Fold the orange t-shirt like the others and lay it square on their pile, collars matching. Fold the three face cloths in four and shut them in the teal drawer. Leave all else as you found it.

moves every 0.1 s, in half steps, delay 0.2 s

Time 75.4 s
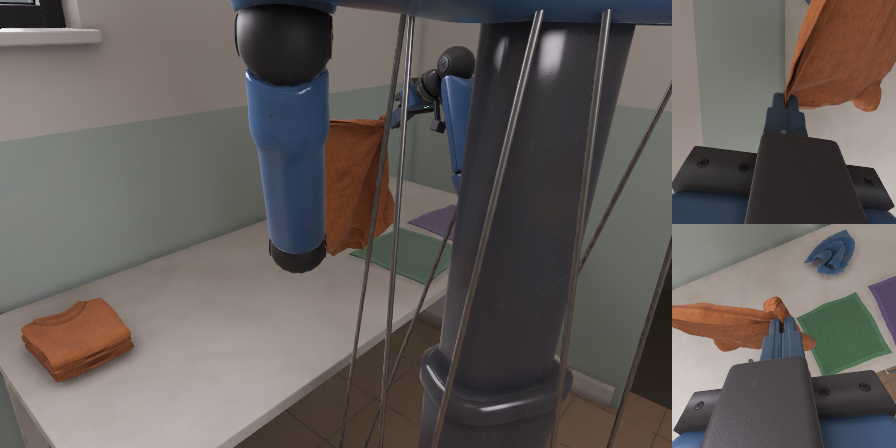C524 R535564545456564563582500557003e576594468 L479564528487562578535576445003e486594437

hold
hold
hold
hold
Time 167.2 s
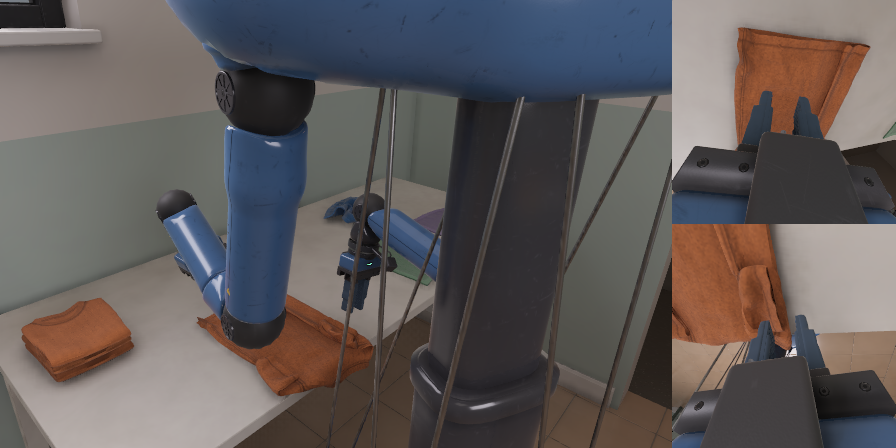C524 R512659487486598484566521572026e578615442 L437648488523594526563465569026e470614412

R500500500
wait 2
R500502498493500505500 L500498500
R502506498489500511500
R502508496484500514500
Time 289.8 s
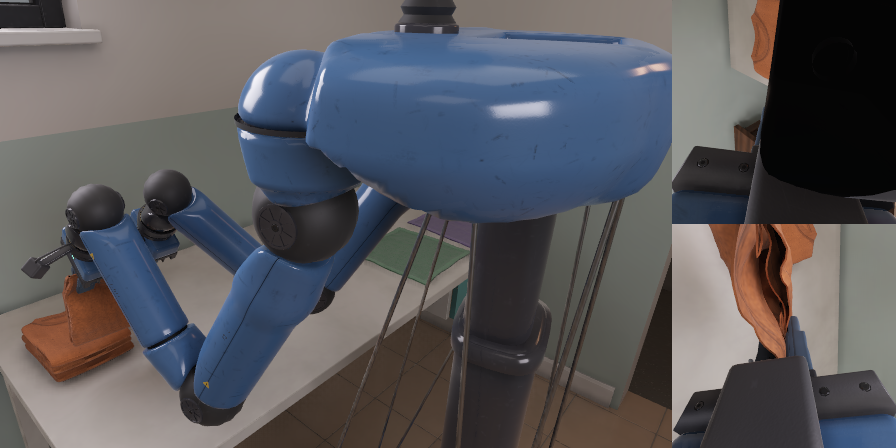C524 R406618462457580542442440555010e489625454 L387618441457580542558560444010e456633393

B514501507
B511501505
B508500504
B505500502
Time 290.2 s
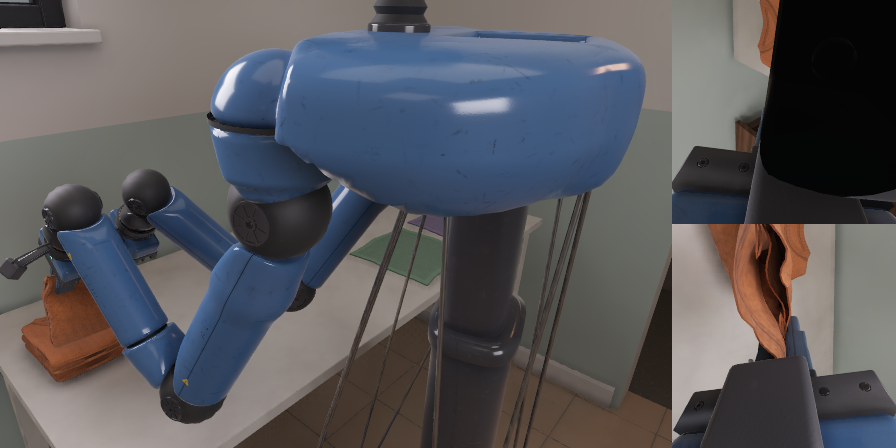C524 R398618461456580541441440554010e480625456 L379618440456580540559560446010e450633393

hold
hold
hold
hold
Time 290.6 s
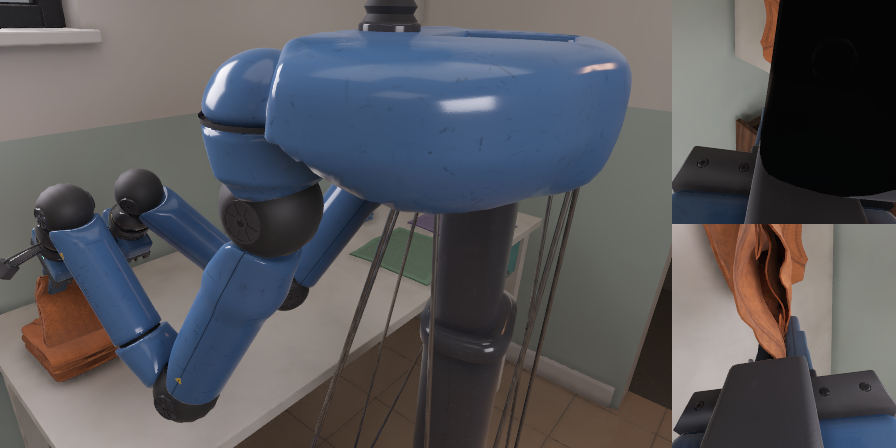C524 R395618461455580540440440553010e478625456 L376618440455580540559560446010e447633394

hold
hold
hold
hold
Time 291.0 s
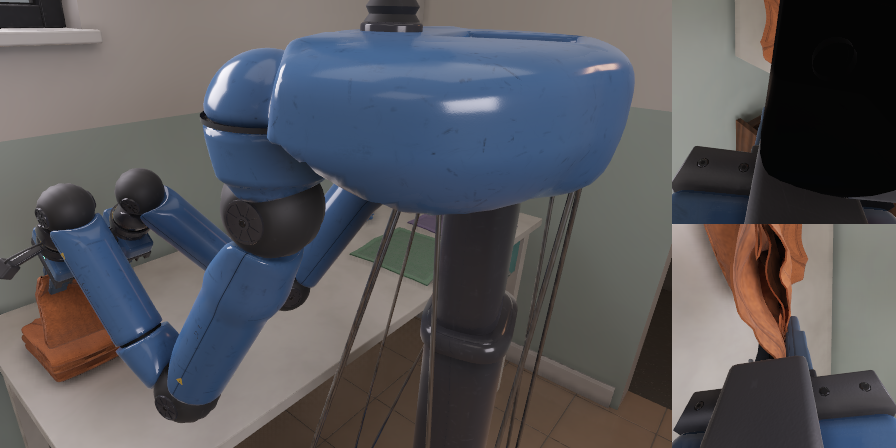C524 R396618461455580540440440553010e478625456 L376618440455580540559560446010e448633394

hold
R505504495 L505504495
R509508491 L509510491
R511514489 L512516487
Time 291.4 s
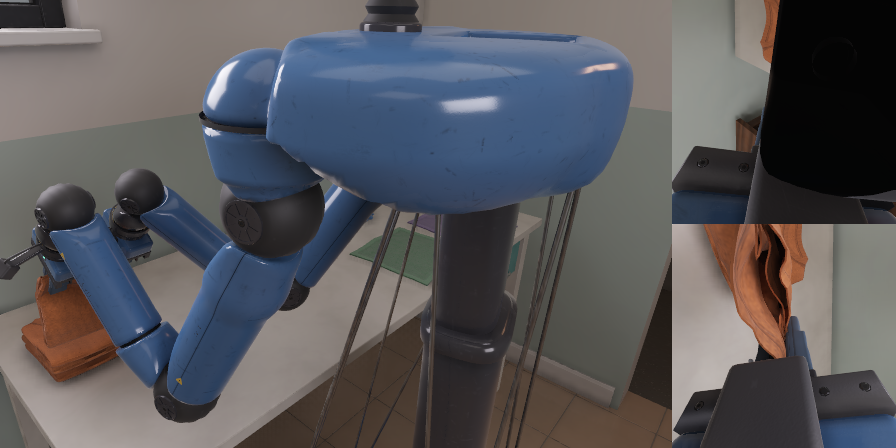C524 R395618461455580540440440553010e478625456 L376618440455580540559560446010e448633394

R514518488 L514520486
R511522489 L511522489
R507524493 L507524493500498500500
R500526498 L500526498
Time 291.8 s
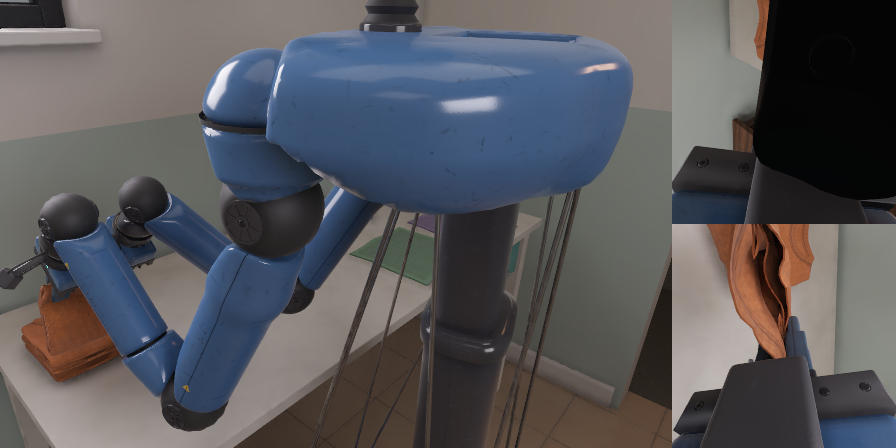C524 R398621459455580540441440553010e481627456 L379621437455580540559560446010e451635391

R498528502 L498528502
R496524503498500498500 L496524503498500498500
R494516503496500498500 L494516503
R489508507497500496500 L489508507497500496500
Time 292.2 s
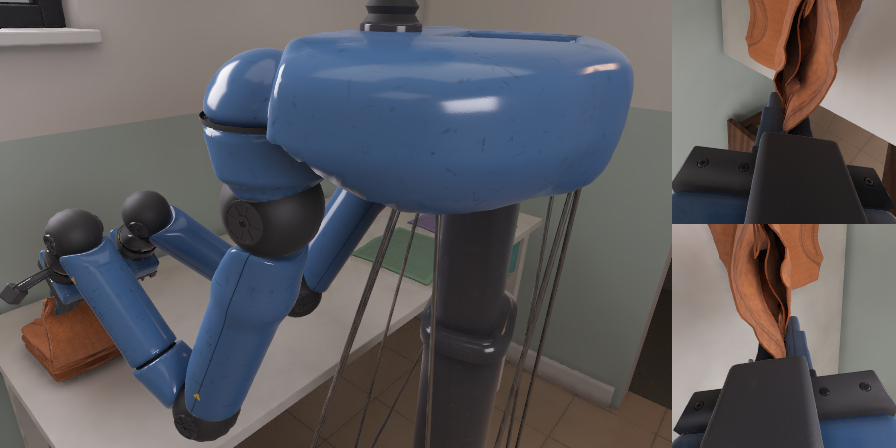C524 R398627458455580540440440553010e484629456 L379627437455580540560560447010e456637389

R484504512495500493500 L486504512495500493500
R480502518493500493500 L482502518493500493500
R477502519495498493500 L477502519495500493500
R477502521495498493500 L477502521495500493500
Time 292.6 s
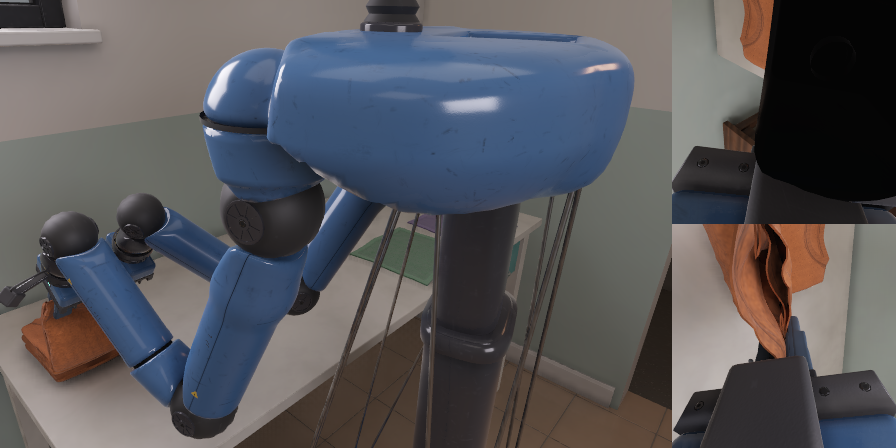C524 R396630460458582538439443555010e482628458 L377630438458582538561557445010e454636390

R479502520495500493500 L477502519495500493500
R482502518493500493500 L480504518495500493500
R482504518493500493500 L482504518493500493500
R482506518493500493500 L482506516493500493500
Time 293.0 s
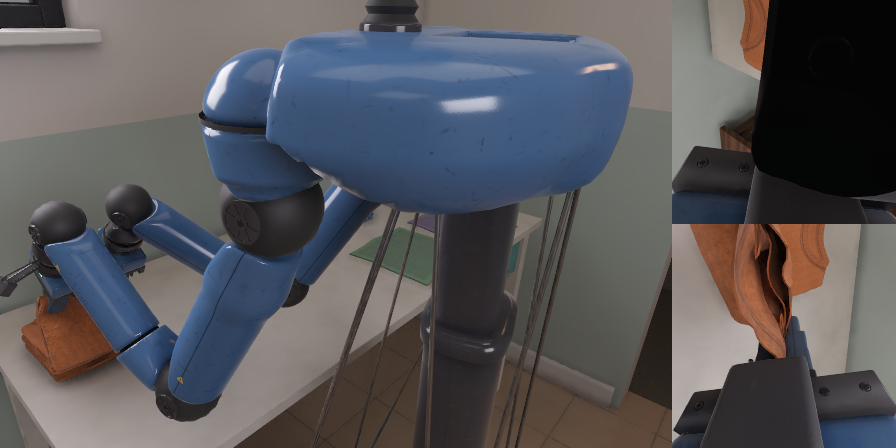C524 R391631464462586534436449557010e477625460 L372631443462586534564551443010e447633395

R482506516493500493500 L482506516493500491500
R482510514493500491500 L482508516493500491500
R482510516493500491500 L482510514493498491500
R482510516493500493500 L484510514493500493500
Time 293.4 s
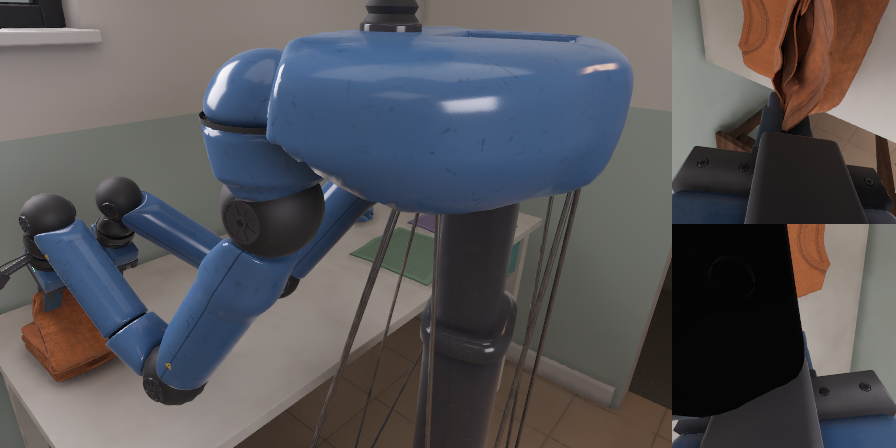C524 R387632468467590529433456560010e472622463 L367632447467590530567544440010e442629399

R484510514493500493500 L484510516493500493500
R484510514493500491500 L484510516493500491500
R484510514493500491500 L484510514493500491500
R484512514491500491500 L484512512493500493500
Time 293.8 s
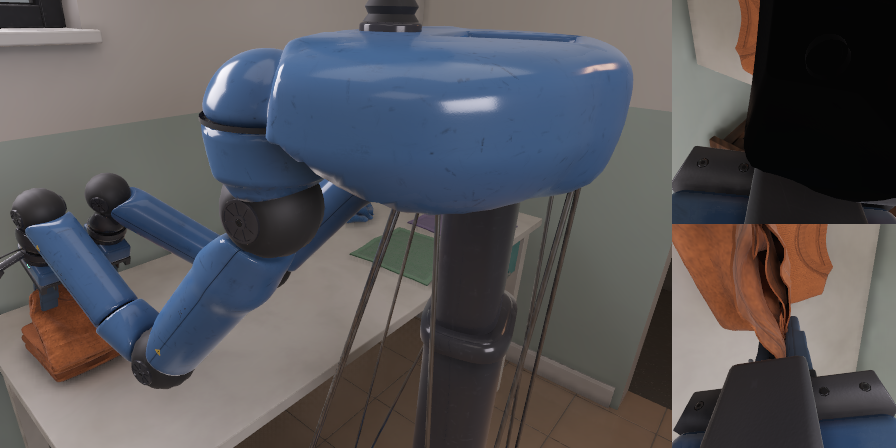C524 R382635472473593525431463562010e468619466 L364635450473593524569537438010e437625403

R484514512491500493500 L484514512493500493500
R486514512493500493500 L486514512491500491500
R486516512493500491500 L486514512491500491500
R486516514493500491500 L486516512493500491500
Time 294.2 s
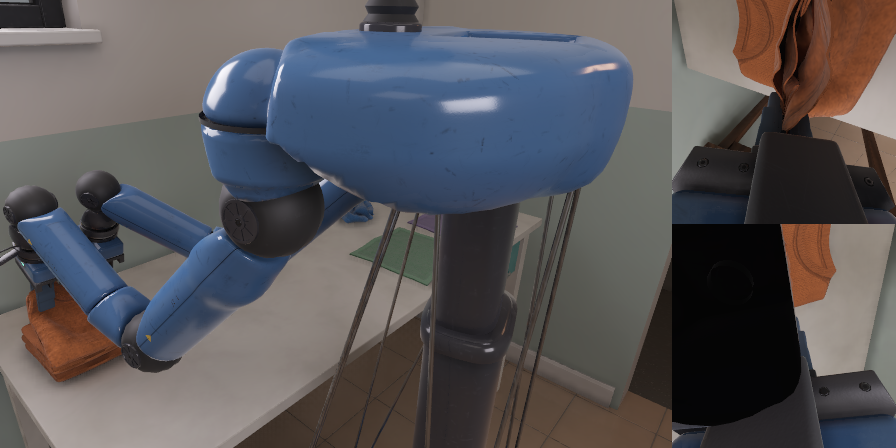C524 R379638475479596519429472564010e464615469 L360638454479596519571529436010e432620406

R486516512493500493500 L486518512493500493500
R489512509495498495500 L489514509495500493500
R495510505495500495500 L493508505497500496500
R498504502 L498502502
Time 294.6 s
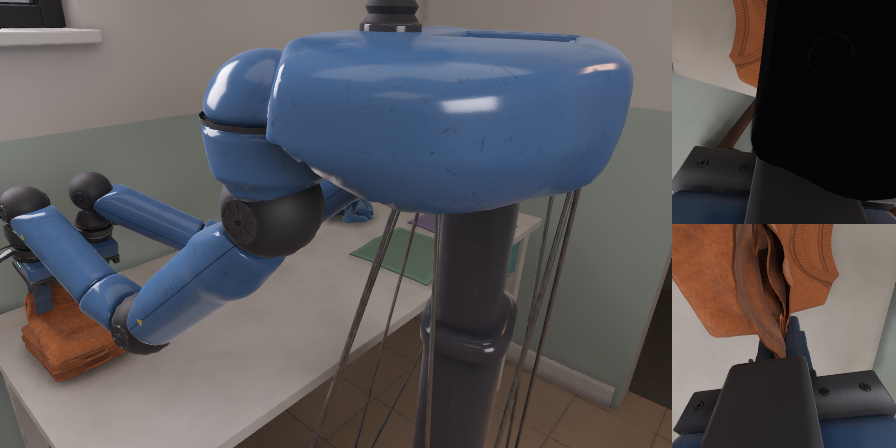C524 R376641478485598514427480565010e460611472 L357642456485598513573520435010e428615410

R500500500
hold
hold
hold
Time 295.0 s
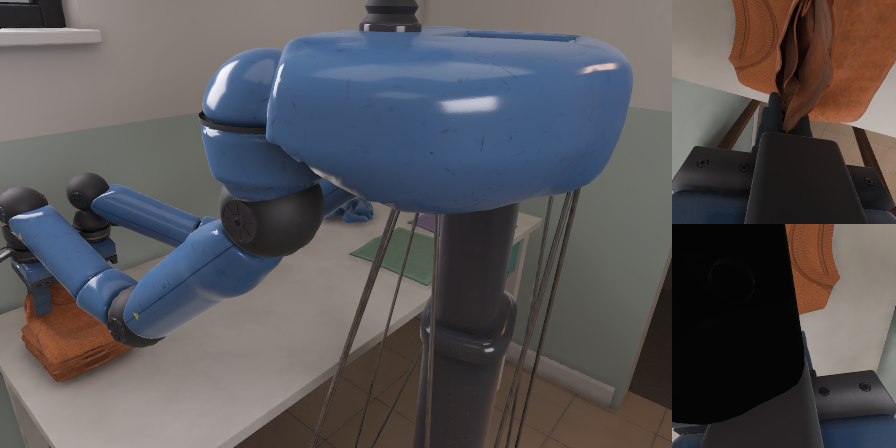C524 R375643479487598511427483566010e458610473 L356643457487598512573518434010e427613411

hold
hold
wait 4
R498500504498500498500 L498502504498500498500
R493502505499498496500 L493504507497500496500
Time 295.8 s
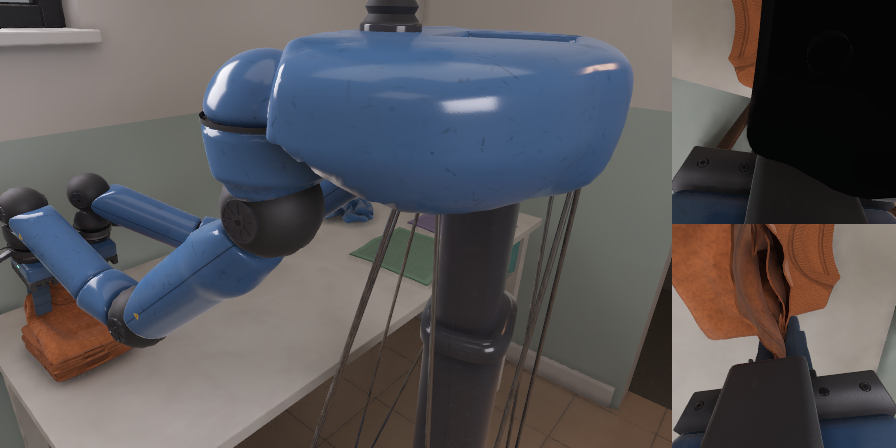C524 R375643479487598511427483566010e459610473 L356643457487598512573518434010e427613411

R489506509497498496500 L489506511497500496500
R487508510495500495500 L489508511495500495500
R489510511495500493500 L489508511495500495500
R489510511497500494500 L489510511495500493500
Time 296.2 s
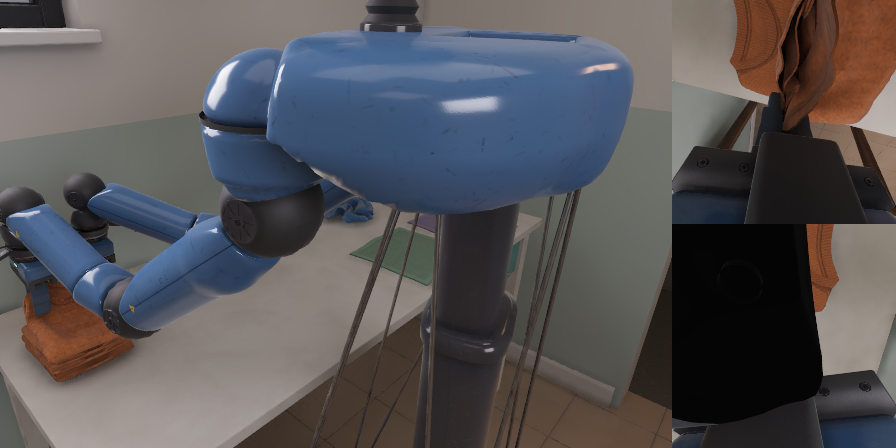C524 R373644480490599509426486566010e457607474 L354644459490599509574514434010e425610412

R489510511497500496500 L489512511495500493500
R491512509495500495500 L489514509497500496500
R491516509495500495500 L491514507497500496500
R491516509496500498500 L493514507497500496500
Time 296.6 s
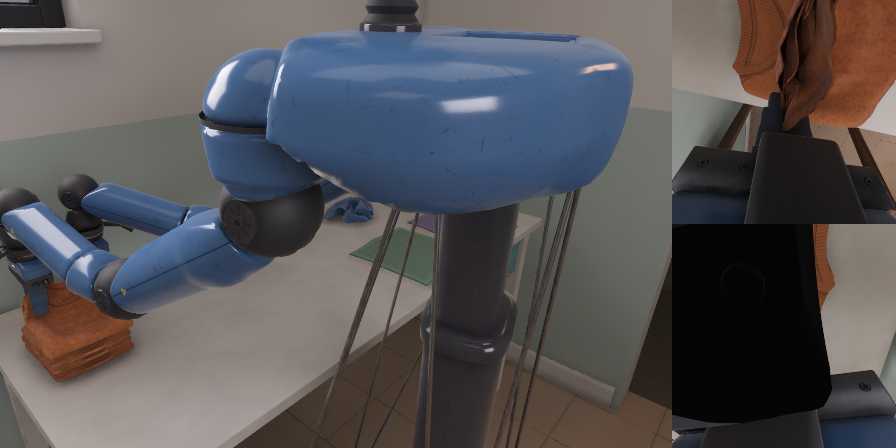C524 R370647482494600506425492566010e453602476 L351647461494600505574508434010e421604415

R495518505496500498500 L495516507496500498500
R496516503 L495518505
R498512502498500498500 L498514504498500498500
R500510502 L498510500
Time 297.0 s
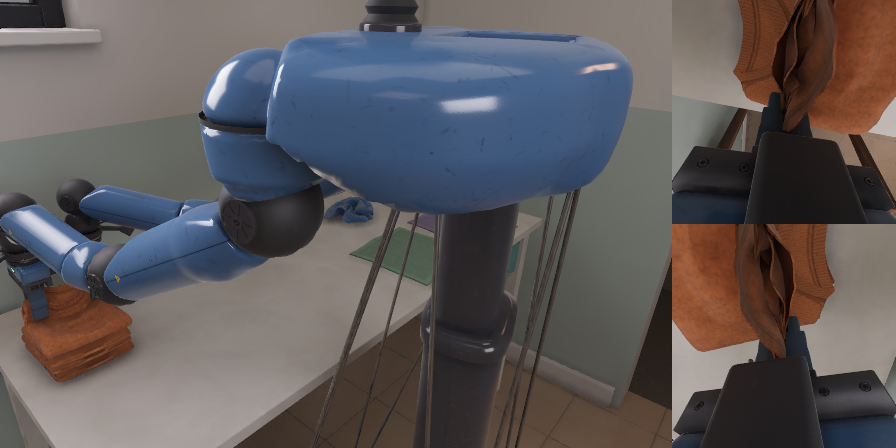C524 R369651484497600503425495566010e451598478 L350651463497600503574504433010e419599418

L500504500
hold
hold
hold
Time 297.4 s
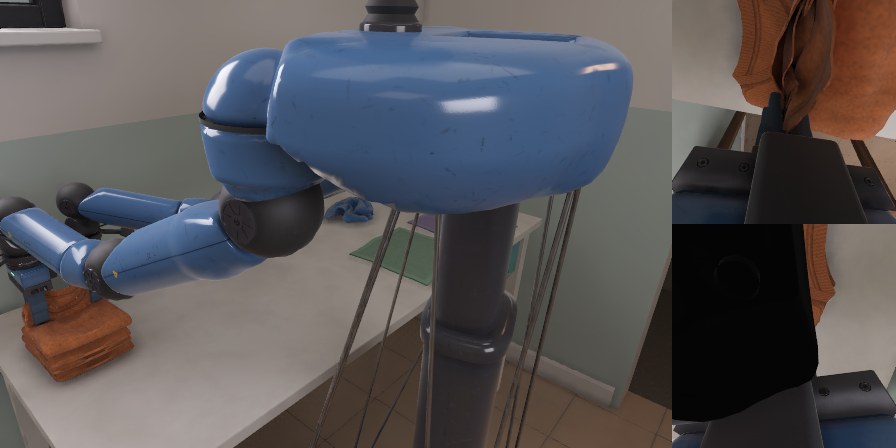C524 R368653485497600503425496566010e450596478 L349653463498600502575503433010e418597418

R500500498
hold
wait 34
R496500503500500500510 L496500503500500500510
R489500505500500500534 L491500507500500500534
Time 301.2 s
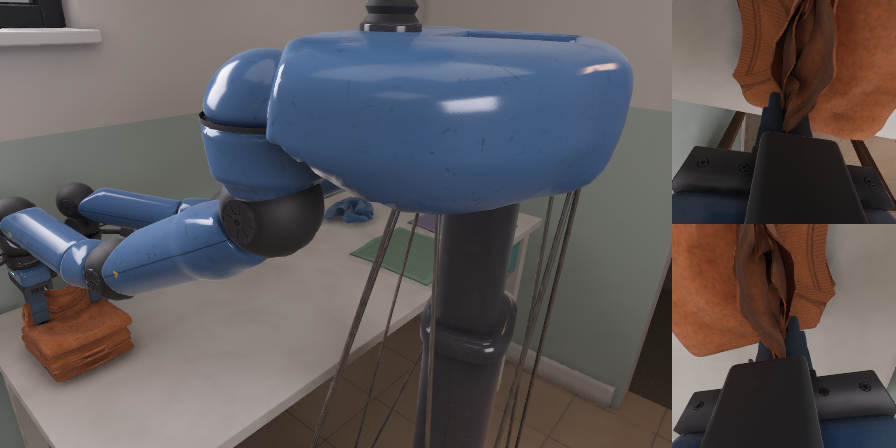C524 R368653484497600503425496566010e450596478 L349653463498600502575503433010e418597418

R485498510504500502500 L487498510503500504500
R482496514507500507540 L484496516507500509540
R480494516509500509540 L482494516509498509538
R482494516509500511540 L480492516509500511532
